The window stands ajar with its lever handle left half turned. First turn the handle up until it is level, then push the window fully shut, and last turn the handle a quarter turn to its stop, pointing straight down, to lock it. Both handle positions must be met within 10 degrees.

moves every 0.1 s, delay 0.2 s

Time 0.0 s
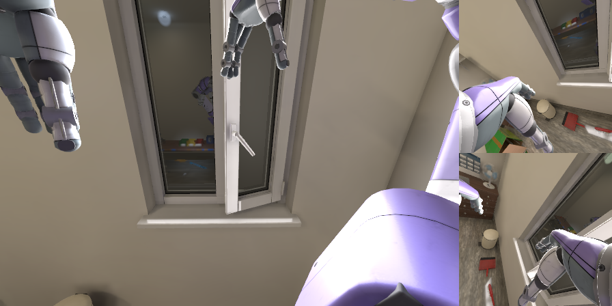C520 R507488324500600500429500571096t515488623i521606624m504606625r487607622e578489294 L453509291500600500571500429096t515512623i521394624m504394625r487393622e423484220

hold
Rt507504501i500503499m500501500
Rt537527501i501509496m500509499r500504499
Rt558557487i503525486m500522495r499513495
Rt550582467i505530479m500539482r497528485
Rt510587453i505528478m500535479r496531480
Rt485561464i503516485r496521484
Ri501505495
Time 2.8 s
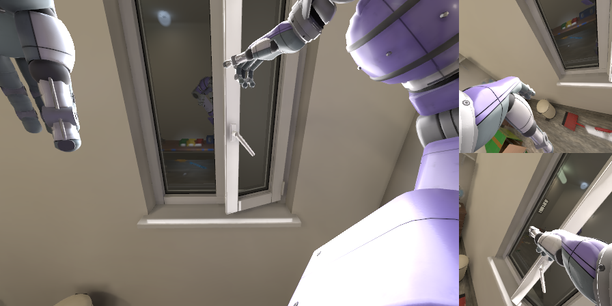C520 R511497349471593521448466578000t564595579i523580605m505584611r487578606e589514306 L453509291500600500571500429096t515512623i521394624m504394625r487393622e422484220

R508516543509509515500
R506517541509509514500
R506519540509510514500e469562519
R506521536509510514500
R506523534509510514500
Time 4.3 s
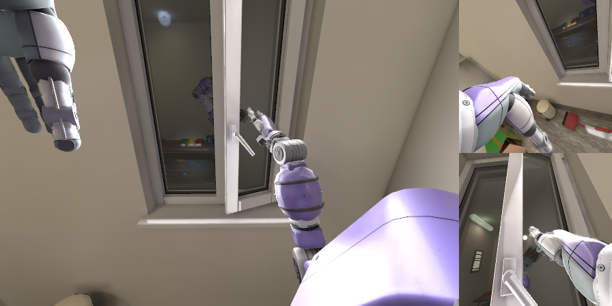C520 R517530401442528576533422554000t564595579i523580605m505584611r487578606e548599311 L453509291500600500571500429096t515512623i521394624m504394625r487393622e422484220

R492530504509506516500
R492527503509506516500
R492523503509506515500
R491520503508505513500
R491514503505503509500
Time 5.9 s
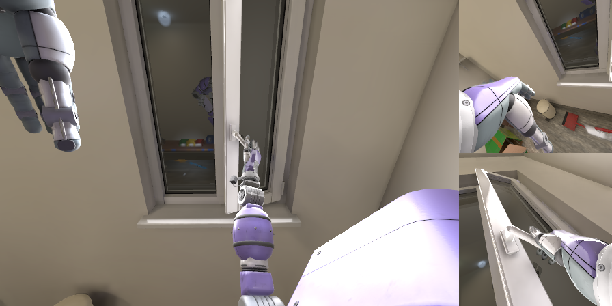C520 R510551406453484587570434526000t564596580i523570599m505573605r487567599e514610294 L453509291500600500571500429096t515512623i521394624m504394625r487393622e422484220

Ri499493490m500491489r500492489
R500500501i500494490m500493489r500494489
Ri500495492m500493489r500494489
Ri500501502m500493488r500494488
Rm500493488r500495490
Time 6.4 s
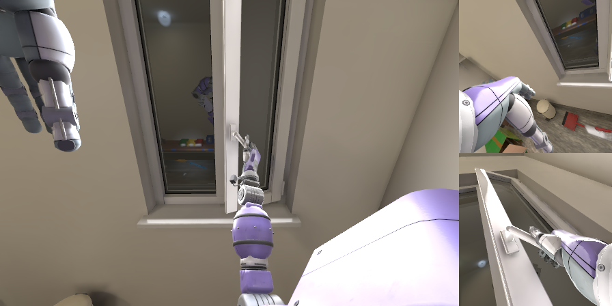C520 R510551407453485587570434526000t564596580i522555583m505557587r488552581e514610295 L453509291500600500571500429096t515512623i521394624m504394625r487393622e422484220

Ri500502503m500495490r500500501
Rm501500500r501500500
Ri500499498m500500499
Ri500499498r500500499
R499501500500500501500i500498497r500500498
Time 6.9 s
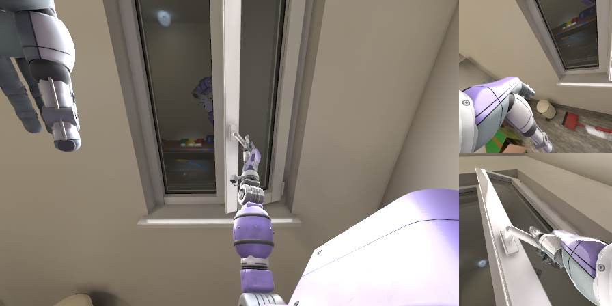C520 R510551407453485587570433526000t564596580i522556585m505550575r488549574e515610295 L453509291500600500571500429096t515512623i521394624m504394625r487393622e422484220

Ri500498497m500500498
Ri500498497
Ri500498497m500500497r500500498
R500500502500501500500m500500497
R502498504499501500500i500499497r500500498
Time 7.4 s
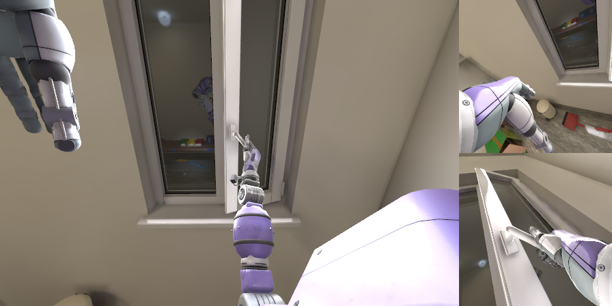C520 R510550407453485587570434527000t564596580i522553582m505550572r488549572e515610295 L453509291500600500571500429096t515512623i521394624m504394625r487393622e422484220

R504496505498502499500i500499497m500500497r500500498
R506494506499503497500i500499497
R510491506500503495500i500499497m500500497r499500498
R513489505500502494500i500499497
R517486504501502491500i500499497m500501497r500500497
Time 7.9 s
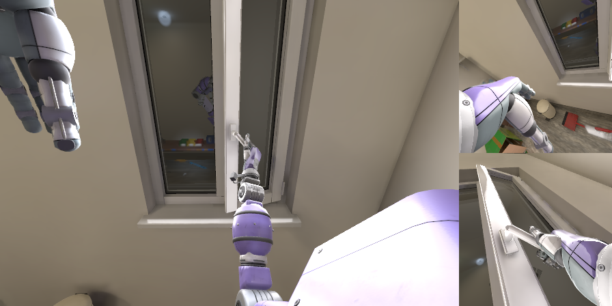C520 R511550409455488588569432526000t564596579i522550578m505548568r488548569e514609296 L453509291500600500571500430096t515512623i521394624m504394625r487393622e423484220

R519483504501502489500i500499497m500501497
R520482504502501487500m500501497r500501497
R518481502503500486500i500500497m500502497r500501497
R517480501504499484500t500499501i500500497m500502496r500501497
R516479501504499483500i500500497r500501497
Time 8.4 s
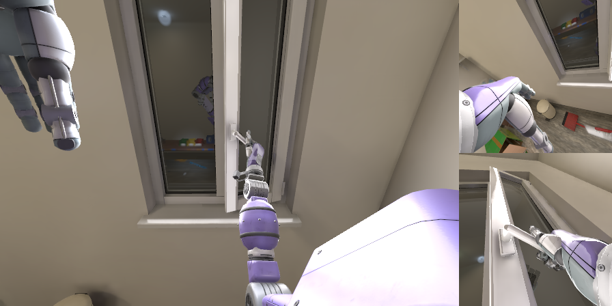C520 R514547411457490590560422520000t564597578i522546575m505544565r488544567e520608299 L454508291500600500571500429096t515512623i521394624m504394625r487393622e423484220

R515479500504499483500i500500497m500502496r500501497
R514478499503499483500i500500497r500502497
R513477498503499483500m500502496r500502496
R512476498504499482500i500500497
R510476497504499482500i500500497m500502497r499502496
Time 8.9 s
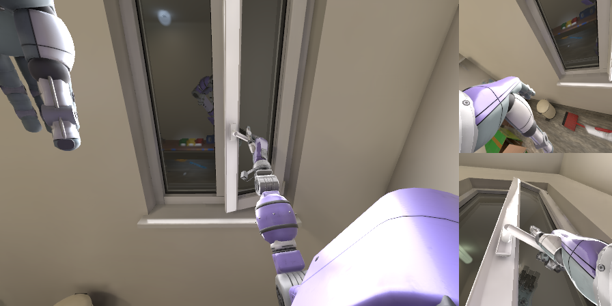C520 R517542412456493589539409512000t564597578i522543572m505542561r488541564e538606303 L453508291500600500571500429096t515512623i521394624m504394625r487393622e423484219

R509475497504500482500i500500497m500502497
R508475496503500483500i500500497m500502497r500502496
R507475495503500482500i501500497m500502497
R505471495503500483500i501500496m500502497r500503496
R504472494503501484500m500502497r500503496
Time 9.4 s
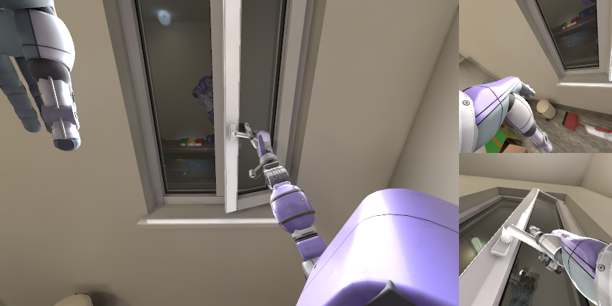C520 R519537413454496589515401503000t564597578i522541570m505540557r488539562e556599307 L453509291500600500571500429096t515512623i521394624m504394625r487393622e423484219

R502477496502502488500i500501496m500502497
R500484499500504493500i500501496m500503498r500503496
R498490507498507497500i500501496
R495497516496511498500i500501496r499503496
R493500523495514498500i500501496
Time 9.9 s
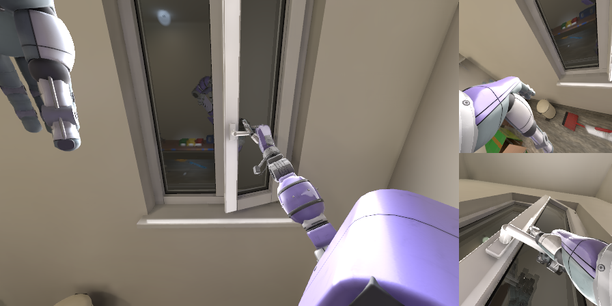C520 R519533414455496589501400496000t565597578i522538567m505539554r488538560e563592310 L453508291500600500571500430096t515512623i521394624m504394625r487393622e422484219

R493501526495515498500r500502497
R494501526496514498500i500500497r500502497
R496501525496512497500i500500497
R497503521497510498500i500500497r500501498
R498503517498509498500i500500497r500501498
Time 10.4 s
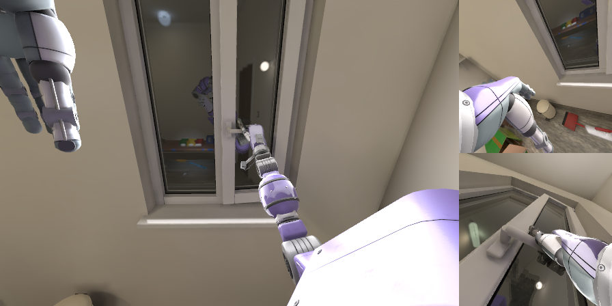C520 R517533426475497597502400497000t564597578i522538563m505541553r488539556e545594316 L453509291500600500571500430096t515512623i521394624m504394625r487393622e423484220

R498503513498507499500i500500497r500501498
R498503512498505498500i500501498m500502500r500501498
R497503513r500501498
R497504513497503499500r500501498
Ri500501499r500501498
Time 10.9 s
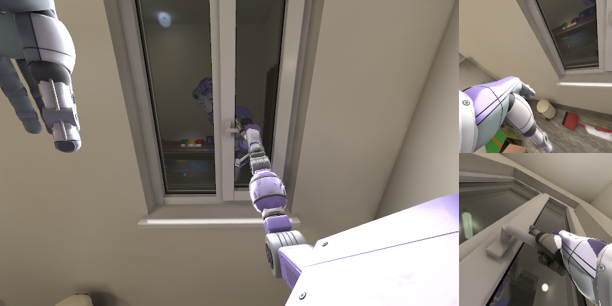C519 R517533432485497599501400497000t564597577i522538560m505541553r488539553e534592321 L453509291500600500571500429096t515512623i521394624m504394625r487393622e422484221

hold
Rr500501498
R497507512497503502500i500502499
R497510511496503507500r500501498
R496515510496503512500
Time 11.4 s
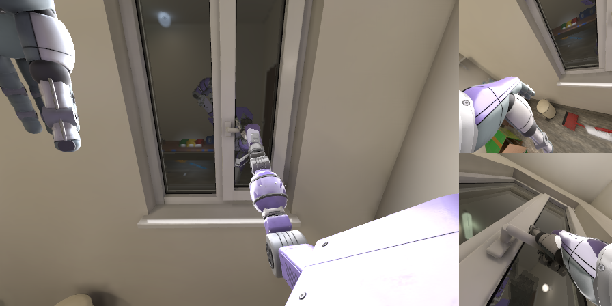C520 R517533432485497599502400497000t564597577i522538559m505541552r488540551e534592321 L453509291500600500571500429096t515512623i521394624m504394625r487393622e422484221

R495519508496503514500r500501498
R495523507497503516500m500502500
R494525506498502518500
R492525506499502519500r500500496
R491525506499502520500
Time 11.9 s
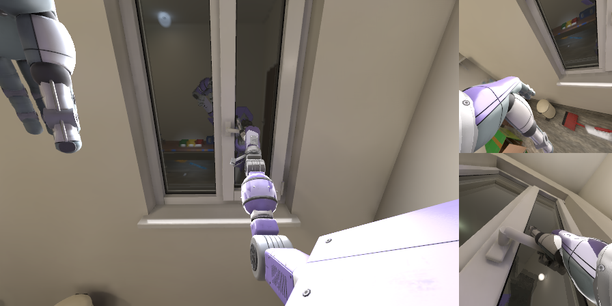C520 R517536432486497599521402500000t565596578i522538559m505542553r488542553e524593319 L453509291500600500571500429096t515512623i521394624m504394625r487393622e422484221

R489525506499502521500
R488524506500502521500r500500496
R487523506500502520500
R485523506500502520500
R484522506499502521500r500500496
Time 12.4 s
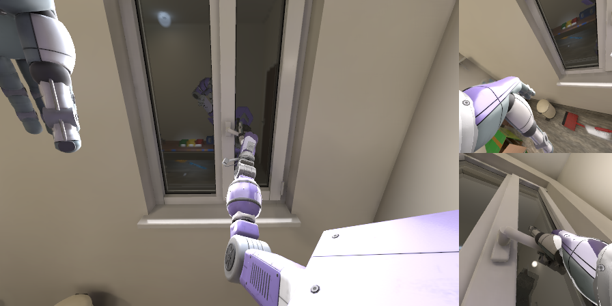C520 R515541432487494599545411501000t565596578i522538559m505542553r488543553e508592316 L453509291500600500571500429096t515512623i521394624m504394625r487393622e422484221

R483521506499502521500
R481521505499502520500
R480520505499502520500
R479519505499502521500
R478517505499502521500
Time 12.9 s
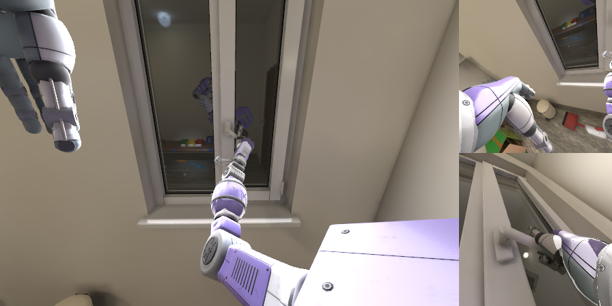C520 R512546431489491599571429501000t565596578i522538559m505542553r488543553e496586313 L453509291500600500571500430096t515512623i521394624m504394625r487393622e422484221

R477516505498502520500
R476515505498502520500
R475514505498502520500
R475512505498502520500e488478502
R473511505498502521500e491480503
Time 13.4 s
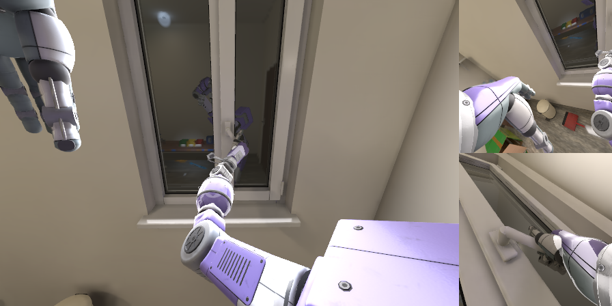C520 R507549431492488599588453501000t565596578i522538559m505542553r488543553e486578312 L453508291500600500571500429096t515512623i521394624m504394625r487393622e422484221

R473510505498502520500e492480504
R473508505497502520500e492478505
R473506505497502520500e493478506
R472505505497502520500e494478506
R472503505497501520500e495477507
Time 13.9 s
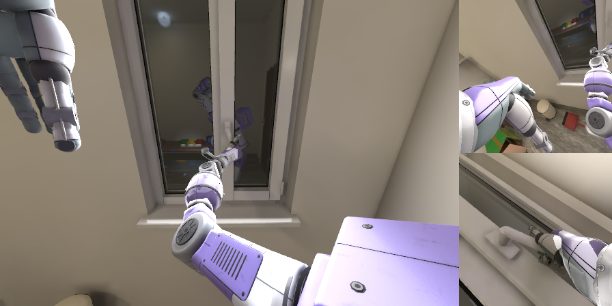C520 R501552431496486599598481501000t565596578i522538558m505542553r488543553e482573312 L453508291500600500571501429096t515512623i521394624m504394625r487393622e421484221

R473502505497501519500e498477508
R475501505497501517500e500479509
R478500505497501512500e500482508
Re500484508
hold
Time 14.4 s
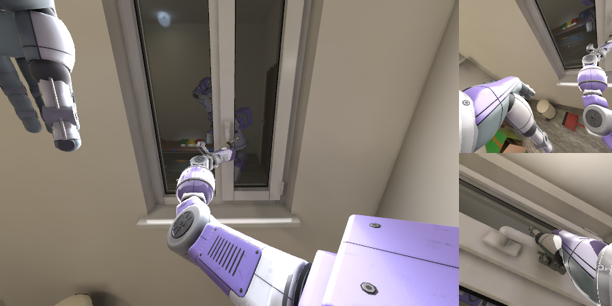C520 R496552431499485599600508502000t565596578i522539558m505542553r488543553e480568312 L453508291500600500571501429096t515512623i521394624m504394625r487393622e422484221

hold
R485501505i501501497m500501497r500501497
R488503503497502500500i500500504m500499504r500498502
R492504501497502496500i500507524m500501527r501500524
R497504500497502494500i500529543m500522551r500520546e502506500
R502504498497502495500i501537538m500540551r499534546e503509499
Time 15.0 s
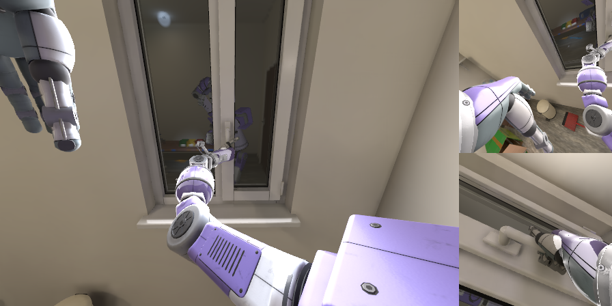C520 R495552431499485599600507502000t564597578i522538560m505541554r488541555e480568312 L453508291500600500571501429096t515512623i521394624m504394625r487393622e422484220

R504505497498502497500t502498502i501531521m500542531r498535528e501509497
R507504498i501515506m500536517r499524510e501506498
R508506498i501509502m500522505r499510502e500509495
R507504494t499500500m500518504r500503501e499510492
R505504489m500509502e498513489
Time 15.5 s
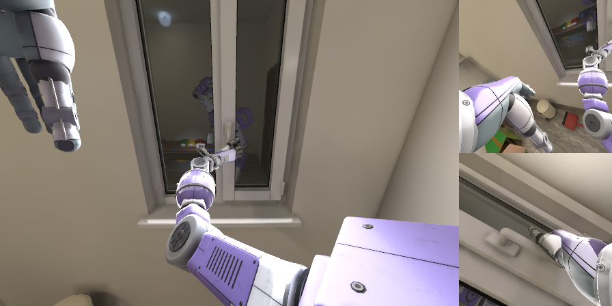C520 R497553428501488599600500499000t565595580i523575604m505581609r487578605e481572310 L453509291500600500571500429096t515512623i521394624m504394625r487393622e422484220

R503503482m500496500r500499500e496517484
R503504476m500491499e496521479
R502505471e496523474
R502505466e497524470
R502505461e499526467
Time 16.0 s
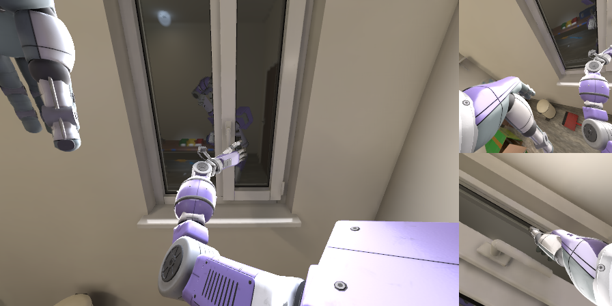C520 R500554419500488599600500500000t564595580i523580605m505586611r487578606e479580302 L453508291500600500571500430096t515512623i521394624m504394625r487393622e423484220

R501505460m500499500e502526467
R500505463e505524471
R500504472e506518479
R501502483e505512487
R500501493e503505494
